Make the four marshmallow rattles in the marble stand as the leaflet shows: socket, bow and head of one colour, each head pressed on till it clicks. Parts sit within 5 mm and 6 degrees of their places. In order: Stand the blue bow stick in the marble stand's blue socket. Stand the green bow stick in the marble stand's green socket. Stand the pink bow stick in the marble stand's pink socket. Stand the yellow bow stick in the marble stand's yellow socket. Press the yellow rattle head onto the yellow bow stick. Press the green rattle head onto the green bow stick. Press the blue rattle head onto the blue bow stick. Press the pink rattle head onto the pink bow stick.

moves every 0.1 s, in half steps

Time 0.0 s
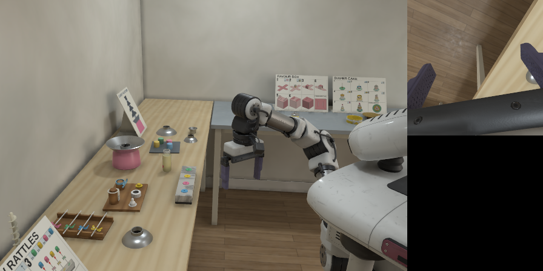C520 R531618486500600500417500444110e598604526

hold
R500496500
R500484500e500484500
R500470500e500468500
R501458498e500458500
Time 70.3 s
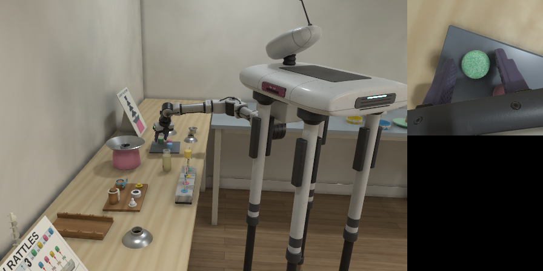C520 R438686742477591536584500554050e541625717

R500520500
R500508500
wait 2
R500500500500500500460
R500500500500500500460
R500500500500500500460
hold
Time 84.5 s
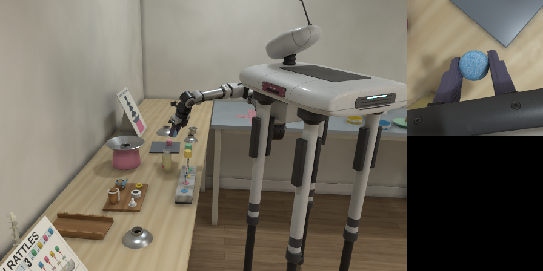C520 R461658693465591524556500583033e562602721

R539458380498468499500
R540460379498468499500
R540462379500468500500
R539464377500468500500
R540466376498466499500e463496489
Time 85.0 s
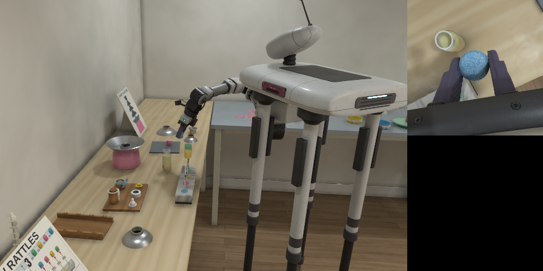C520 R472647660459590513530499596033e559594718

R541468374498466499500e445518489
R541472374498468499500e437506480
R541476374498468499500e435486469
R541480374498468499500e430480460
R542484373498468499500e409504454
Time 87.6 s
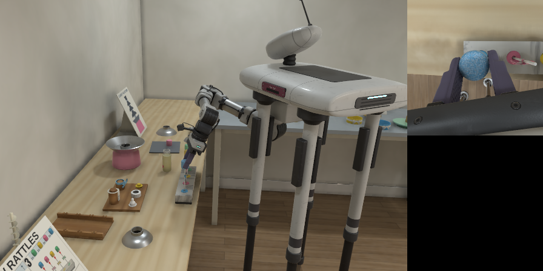C520 R482653585458590492482500598033e505601679

R494526501
R496524502
R496522502
R499518502500500497500
R499518502
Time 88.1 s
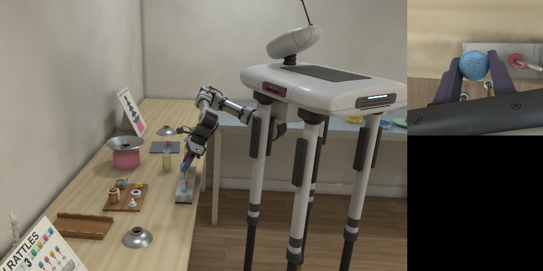C520 R481656585457590492482500598033e505602680

hold
hold
R500510500502500497521
R500504500
R500502500
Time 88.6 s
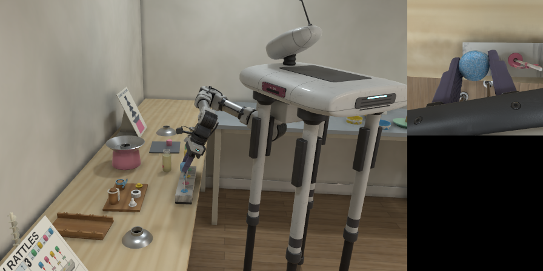C520 R481656585458591493482500598041e504602679

R502500501
R507486501
R513468503
R523444506
R531430512e515474510
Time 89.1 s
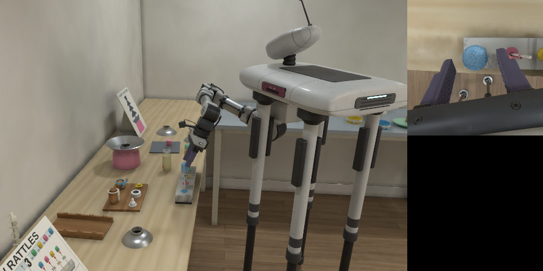C520 R484647586459591492482500598054e506599680

R521442532500502500500
R502464558500504500500
R482488588500512500500
R467506612500520500500
R460516624500530500500e567534586
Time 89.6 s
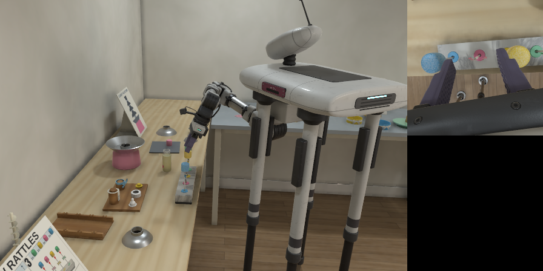C520 R482642608458591497493500600054e518600695

R461520627500538500500
R461522627500542500500
R461522627500542500500
R463522627500542500500e564522545
R465520628503542500500e559520539
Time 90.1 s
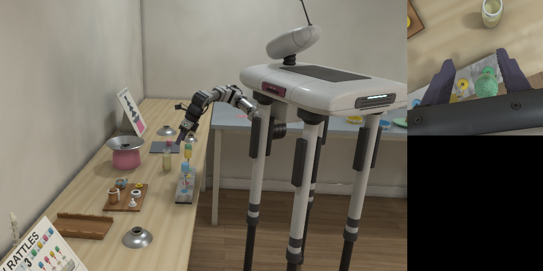C520 R472648643460591512532501595054e537607713

R465520628503542500500
R468520628502542501500
R468520628502542501500
R468522628500542500500
R468524628500542500500
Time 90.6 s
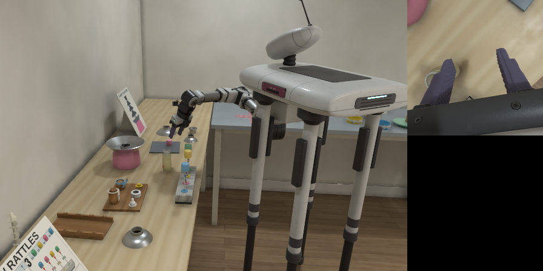C520 R464653678468591527566501575054e550610719

R468526628502542501500
R469528626503542500500
R470530624502542501500e502520504
R469532623502538501500
R470534622500532500500
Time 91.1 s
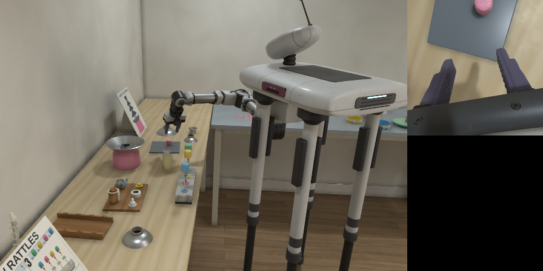C520 R456662713481591537589500546054e553615721

R471536610502522501500
R473536596502512501500
R477536574502506501500
R482534552
R488526528
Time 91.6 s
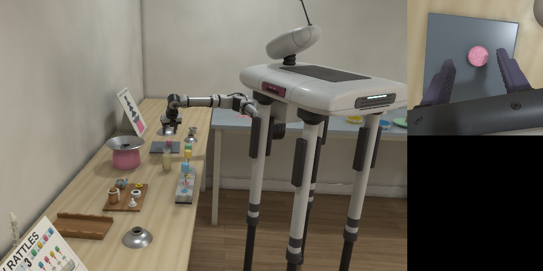C520 R451671734485591539593500537054e550620721

R494520513
R498510503
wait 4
R498500499
hold
hold
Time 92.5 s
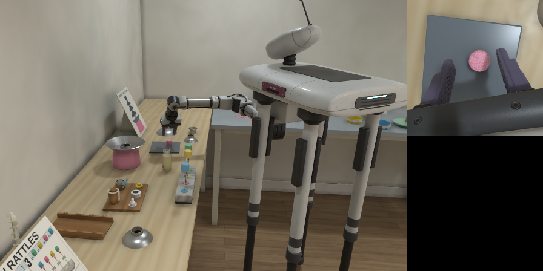C520 R451673735484591539593500537054e550622721

hold
R500510500500500500496
R500522500
R501538498
R501548498500500500506
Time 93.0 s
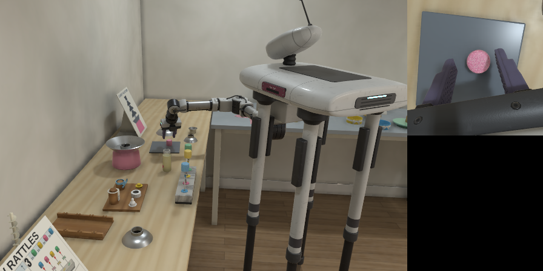C520 R451679735484591539593500537050e550624721

R502548501500500500515
R500542500
R500532500
R500520500500500500496
R500510500
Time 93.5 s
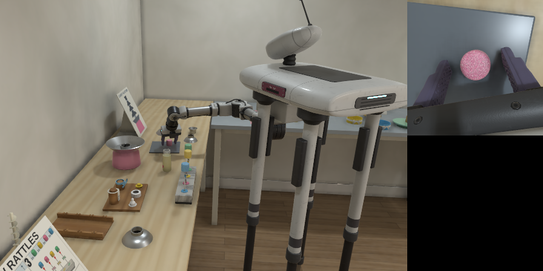C520 R451688735484591539593500537065e550629721

hold
R500500500
hold
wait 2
R500500500500500500460
R500500500500500500460
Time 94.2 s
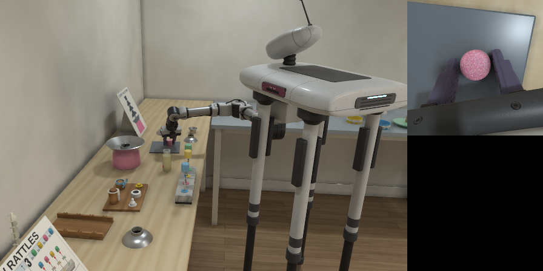C520 R451688735484591539593500537035e550629721

R500500500500500500464
hold
R500490500
R500474500
R504452488
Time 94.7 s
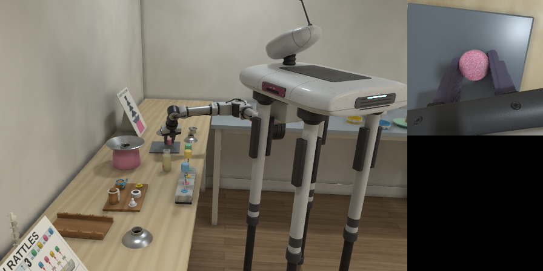C520 R451686735484591539593500537033e550628721

R512432469500498500500
R520424442500494500500
R531424412498488499500
R537430392500480497500
R538436385500474497500
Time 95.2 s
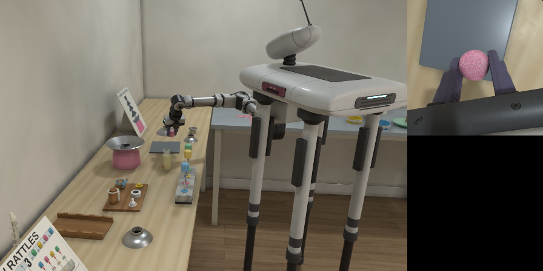C520 R457666716480590538589500546033e554617722

R539440380498472499500e508474499
R540444379498472499500
R541450377498470499500
R543454376498470499500
R544460374498470499500
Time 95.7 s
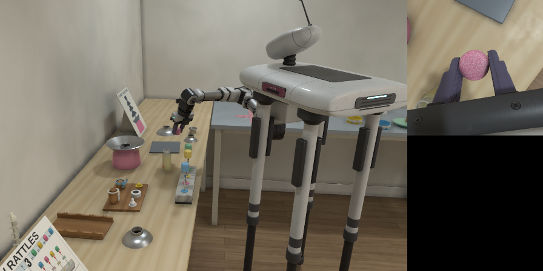C520 R467651683471590531573500568033e555609721

R544464371498470499500
R542466370498470499500e453480478
R543470368498470499500
R543476368498470499500
R546480368498470499500
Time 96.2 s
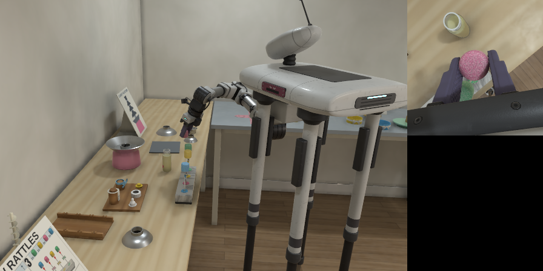C520 R479642648464590522552500586033e542602714

R544484367500472500500e422468443
R544490367500474500500e415468430
R544498371498478499500e418466423
R540504379498484499500e422466412
R530508394498490499500
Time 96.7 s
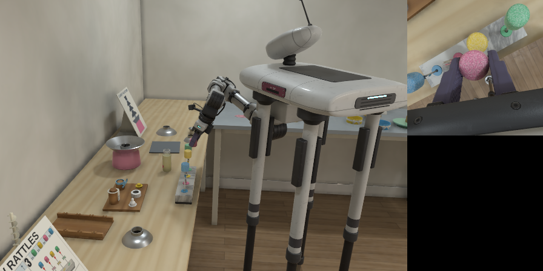C520 R490640613460590514533500595033e521592695

R517512417
R504514444
R492514471
R490510490
R494506498
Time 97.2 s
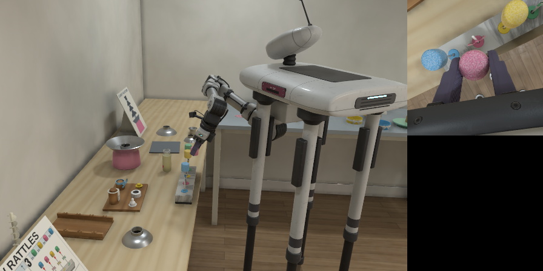C520 R491644600460591513531500595033e512589683

hold
R500500500
hold
hold
R486504504
R473510509
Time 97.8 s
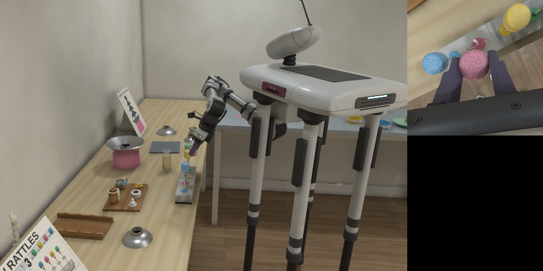C520 R489645601460591513531500595033e512590683

R464518513
R462522513
R473524509
R489524504
R497526500
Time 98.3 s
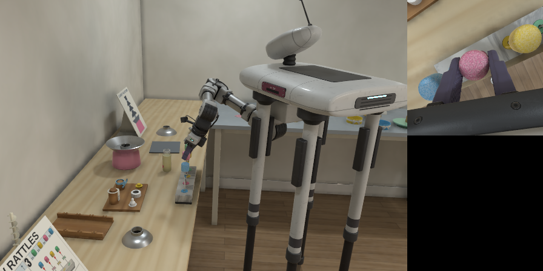C520 R482651603460591513531500595033e512593685

R500526500
R499526502
R497528500
R497524500
R497520500
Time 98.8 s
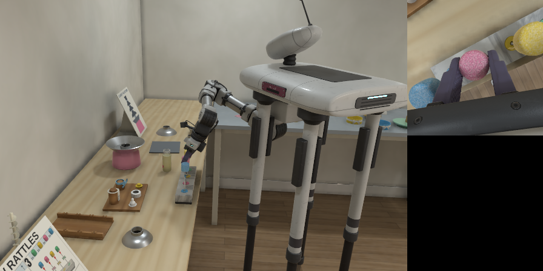C520 R481656603459590513531500595033e511596685

R499518502
hold
hold
R500510500500500497521
R500502500
hold
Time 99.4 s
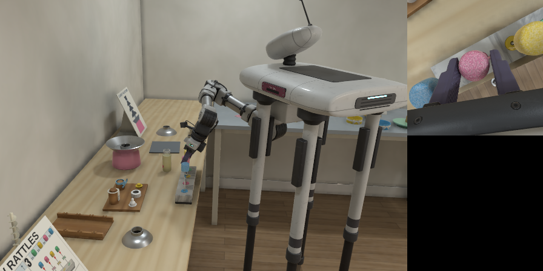C520 R481656603459590513531500595045e511595685

R500498500
R508482496e500498497
R518462494e502488497
R537438489
R554424484
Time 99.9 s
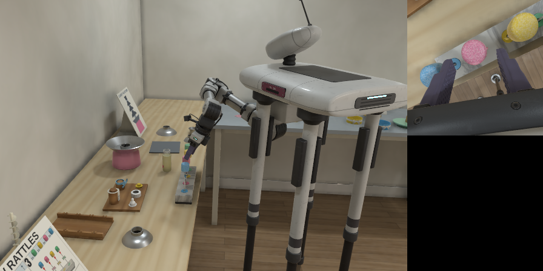C520 R487646601460591512531501595054e512592684

R559430480
R554446484
R539464490501500498500
R523480493
R511492496
